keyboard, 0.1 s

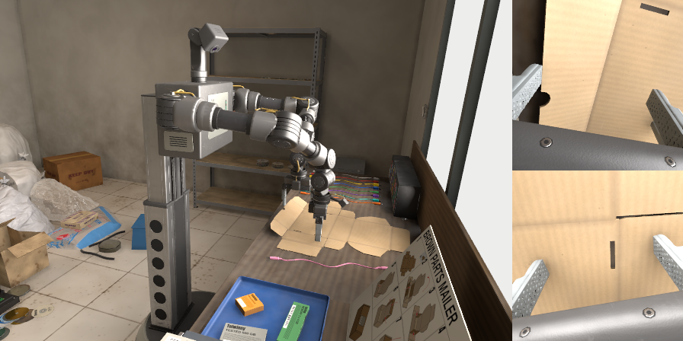R 262 596 1199, 2 100 0, -23 0 -97, 110. L 197 557 1367, 4 100 -3, 92 -5 -38, 110. Base. Camera 611, 1 29 96, 100 -3 0

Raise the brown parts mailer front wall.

R> d1 L> a5 f5 w6 k1
